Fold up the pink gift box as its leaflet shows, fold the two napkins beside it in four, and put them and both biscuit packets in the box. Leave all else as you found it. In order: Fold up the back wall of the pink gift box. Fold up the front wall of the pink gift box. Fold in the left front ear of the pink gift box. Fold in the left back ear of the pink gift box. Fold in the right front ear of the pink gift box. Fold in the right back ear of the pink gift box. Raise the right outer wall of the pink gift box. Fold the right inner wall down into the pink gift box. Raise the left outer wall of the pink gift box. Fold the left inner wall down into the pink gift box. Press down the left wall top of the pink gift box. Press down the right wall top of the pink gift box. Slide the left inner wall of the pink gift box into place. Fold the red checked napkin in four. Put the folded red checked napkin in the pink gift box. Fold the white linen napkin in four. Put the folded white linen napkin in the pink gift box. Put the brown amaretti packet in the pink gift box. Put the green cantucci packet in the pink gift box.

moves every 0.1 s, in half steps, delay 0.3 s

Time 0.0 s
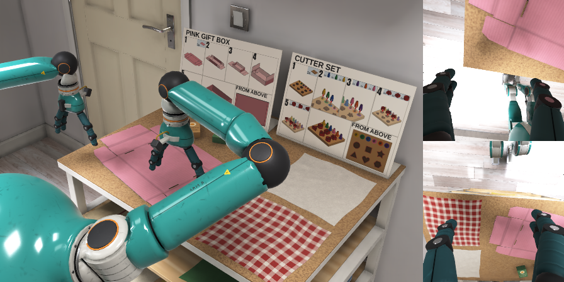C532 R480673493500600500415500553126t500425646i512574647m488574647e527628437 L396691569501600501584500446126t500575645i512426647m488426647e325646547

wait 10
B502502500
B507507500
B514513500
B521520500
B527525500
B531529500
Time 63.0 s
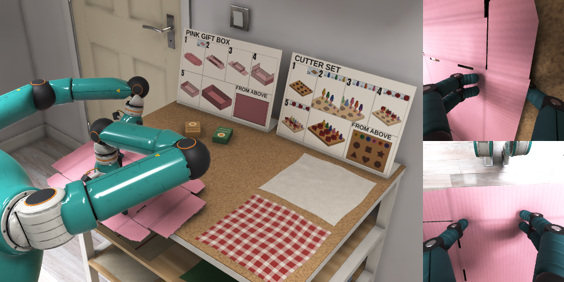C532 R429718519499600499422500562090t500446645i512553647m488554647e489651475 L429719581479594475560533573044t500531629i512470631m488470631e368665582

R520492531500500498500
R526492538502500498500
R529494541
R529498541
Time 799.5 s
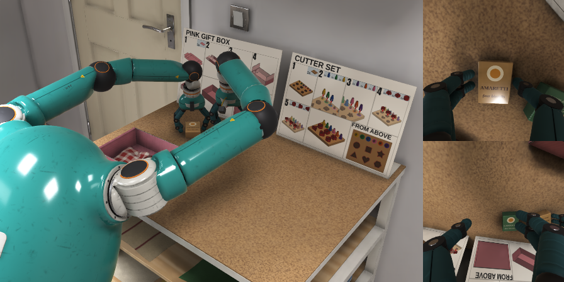C532 R515692587507598521405500530077t500452645i512546646m488546647e529642503 L483716624499599515600500505065t500542645i512460646m488459646e415651586

Lt500488500i500512500m500512500
Lt500496500i500502500m500503500
Lt500497499i500502500m500501500
Lt500494498i500504499m500503499
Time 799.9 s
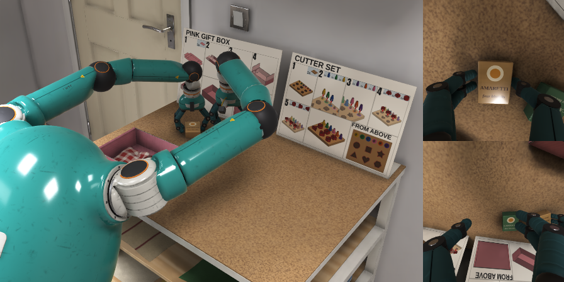C532 R515692587507598521405500530077t500452645i512546646m488546647e529642503 L483717624499599515600500505054t500536646i512465646m488465647e415651586

Lt500492498i500507499m500506499
hold
Lt500491499i500508499m500507499
hold
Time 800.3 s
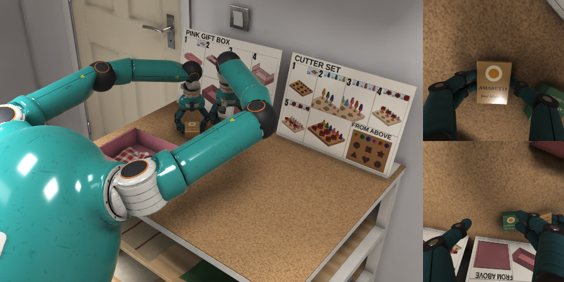C532 R515692587507598521405500530077t500452645i512546646m488546647e529642503 L483717624499599515600500505052t500534645i512466646m488466647e415651586

Lm500507499
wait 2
L500484498
L500470498
L498462498
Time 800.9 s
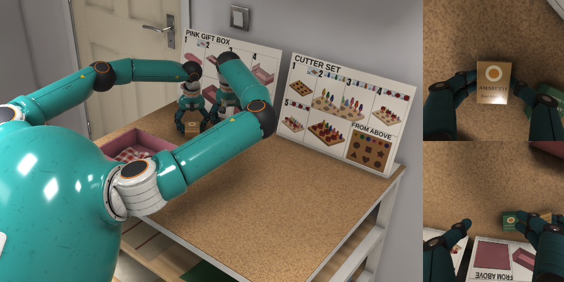C532 R515692587507598521405500530077t500452645i512546646m488546647e529642503 L483717624499599515600500505051t500534645i512466646m488466646e415651586

L495462495
L493462493
L492462491
L487462488500508500500
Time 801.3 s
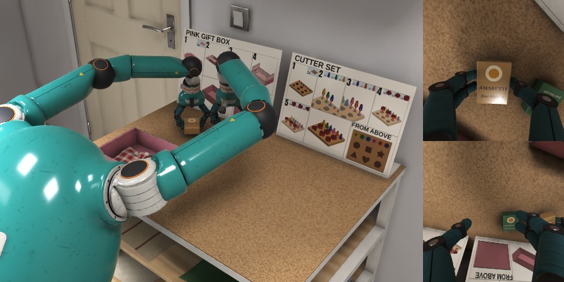C532 R515692587507598521405500530077t500452645i512546646m488546647e529642503 L483711624499599515600500505051t500534645i512466646m488466646e415648586

L482460481500514500500e471456510
Re498490498 L474458473498518500500
L466456464498522500500
L457458458500526500500
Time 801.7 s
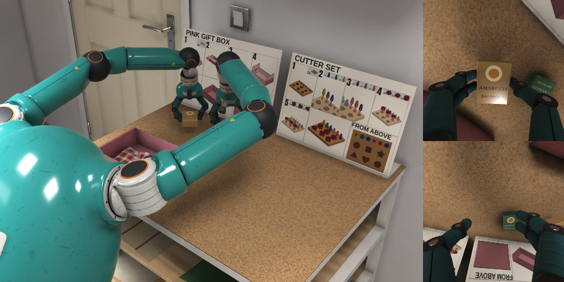C532 R515692587507598521405500530077t500452645i512546646m488546647e529642503 L481703622500599515600500503051t500534645i512466646m488466646e411642587

R500502500 L449466451500526500500
R498502509 L449478447498526500500
R495502515 L449490447498524500500
R494502522 L444496446498524502500
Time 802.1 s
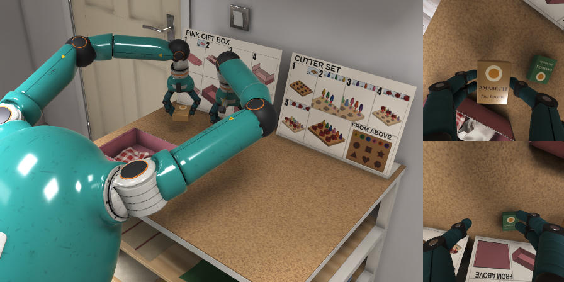C532 R515691587507598521405500530077t500452645i512546646m488546647e529640502 L474694614502599515599500487051t500534645i512466646m488466646e399631590

R495502524 L442500444498524502500
R493506528 L442500442498524500500
R490508531502498500500 L444500442498524500500
R490510533 L446502445498522500500e451488502
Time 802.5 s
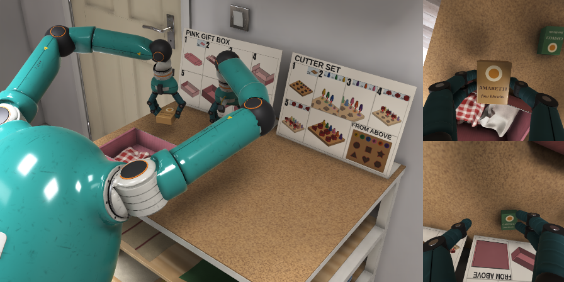C532 R515692590506598521405500530077t500452645i512546646m488546647e527641505 L462691602505599515595500468051t500534645i512466646m488466646e385625593

R491512536 L451504447498520500500e457486498
R491516536502500498500 L455506448498516502500
R489518537 L457512449498510502500
R491520535502500500500 L464518454498506500500
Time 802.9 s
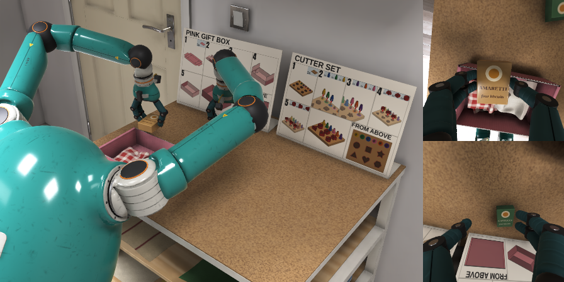C532 R513693597506597522404500529077t500452645i512546646m488546647e524642511 L450691590508599514588500452051t500534645i512466646m488466646e373623594

R492520532 L469522459498506500500
R493520528 L475526468
R493522524 L481526477500504500500
R494522522 L487528484
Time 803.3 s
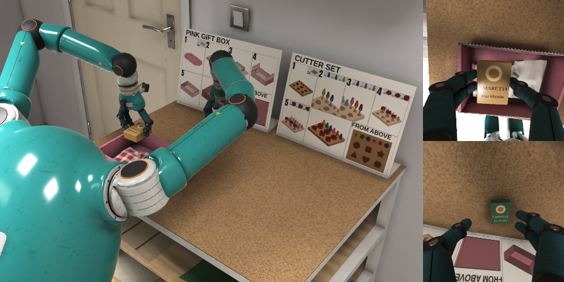C532 R510697605507597522404500529077t500452645i512546646m488546647e518645518 L441694579509599513583500444051t500534645i512466646m488466646e366622594

R495520517 L491530487
R497516515 L494534491e509506502
R498514511 L495532495
R499508506 L498518498
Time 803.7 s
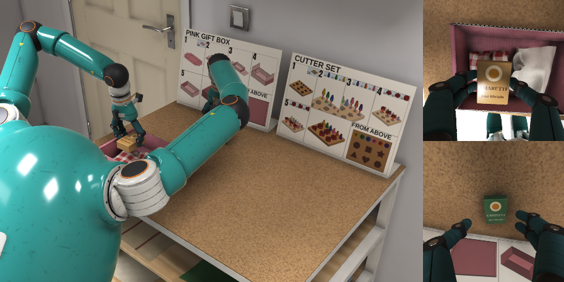C532 R509702610507597522404500529077t500452645i512546646m488546647e513649523 L437699574509599512581500442051t500534645i512466646m488466646e365623595

L500506500
hold
hold
L500502500
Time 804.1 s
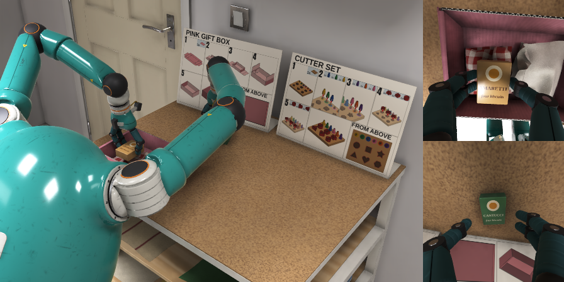C532 R508705613507597522404500529077t500452645i512546646m488546647e511651525 L436706572509599512581500442051t500534645i512466646m488466646e366625596

L500506500
L500510500
L500512500
L500512500
L500512498
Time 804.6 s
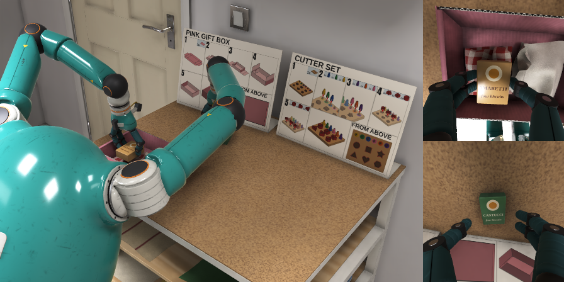C532 R508705613507597523404500529077t500452645i512546646m488546647e511651525 L436706572509599512581500442051t500534645i512466646m488466646e367625596

L500512498
L500510500
L500510500
L500508500
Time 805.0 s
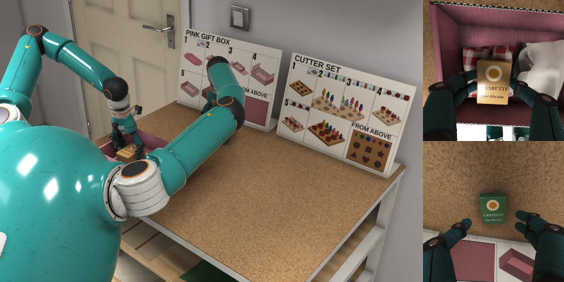C532 R508705613507597523404500529077t500452645i512546646m488546647e511651525 L436709572509599512581500442051t500534645i512466646m488466646e368626597

L498506500
L498506500
L500506500
L502506500
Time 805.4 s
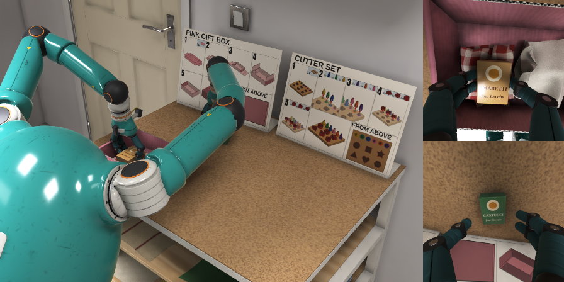C532 R508705613507597523404500529077t500452645i512546646m488546647e511651525 L436711572509599512581500442051t500534645i512466646m488466646e368628597

L500506500
L500504500
L500504500
L500504500
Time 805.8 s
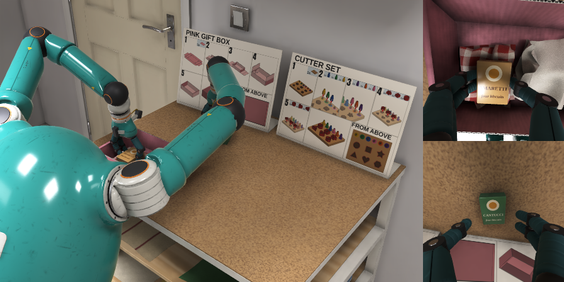C532 R508705613507597523404500529077t500452645i512546646m488546647e511651525 L436713572509599512581500442051t500534645i512466646m488466646e369628597

L500504500
L500504500
L500504500
L500504500
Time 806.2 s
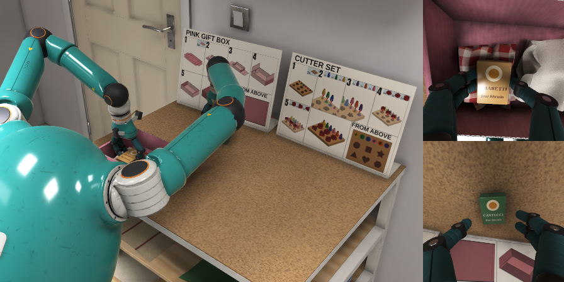C532 R508705613507597523404500529077t500452645i512546646m488546647e511651525 L436714572509599512581500442051t500534645i512466646m488466646e369629598

L500506500
L500506500
L500506500
hold
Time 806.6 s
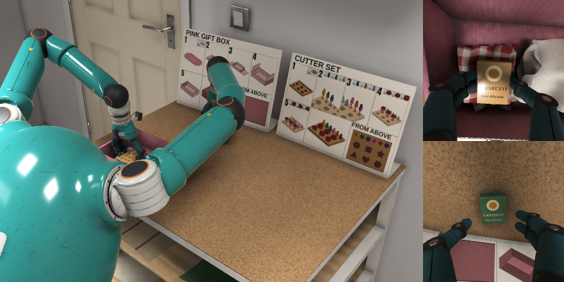C532 R508705613507597523404500529077t500452645i512546646m488546647e511651525 L436714572509599512581500442051t500534645i512466646m488466646e369629598

L500504500
L500500500
hold
hold
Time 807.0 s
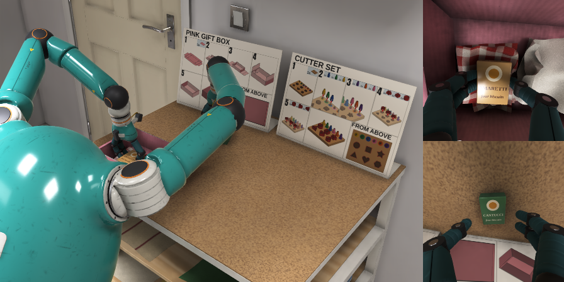C532 R508705613507597523404500529077t500452645i512546646m488546647e511651525 L436715572509599512581500442051t500534645i512466646m488466646e369630598

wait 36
R500506502
R498512502 Lt500496499i500503499m500503499
R497518505 Lt500503500i500497500m500497500
R497522505t500501500i500499500m500499500 L500498500t500506500i500495500m500495500
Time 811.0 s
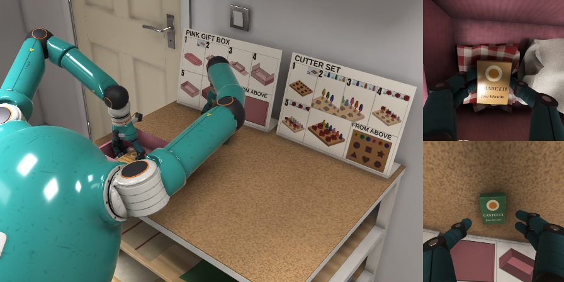C532 R508705613507597523404500529077t500452645i512546646m488546647e511651525 L436715572509599512581500442051t500534645i512466646m488466646e369630598

R499526504t500505500i500496500m500497500 L500486502t500506500i500495500m500495500
R501528504t500503500i500497500 L500472502
R503528504t500503500i500497500m500497500 L500462500
R502526502m500498500 L500458500
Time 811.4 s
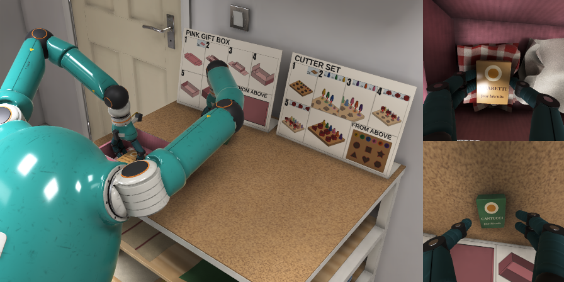C532 R508709614507597522404500529076t500453645i512546646m488546647e510653526 L436715572509599512581500442058t500538645i512463646m488463646e369630598

R500520502t500504500i500497500m500497500 L500450502
R500514500t500503500i500496500m500497500 L497442505t500502500i500499500m500499500
R500508500t500511500i500489500m500489500 L484436513
Rt500512500i500488500m500488500 L474436522t500503500i500497500m500497500e451478487
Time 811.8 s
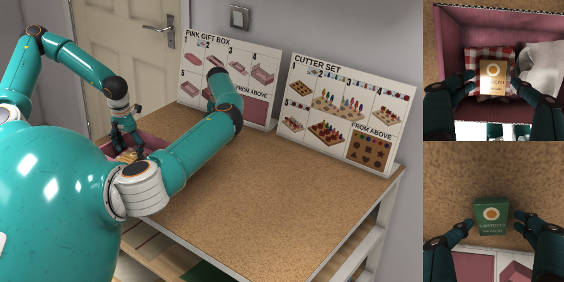C532 R508715614507597522404500529070t500456645i512543646m488543647e510656527 L436706572509599512581500442063t500540645i512461646m488461646e367627597

Rt500511500i500488500m500488500 L465448527e444484487
Rt500502500i500499500m500499500 L460464533t500503500i500496500m500496500
Rt500505498i500497499m500498499 L454476536t500503500
Rt500509498i500495499m500496499 L453480538t500504500i500496500m500496500
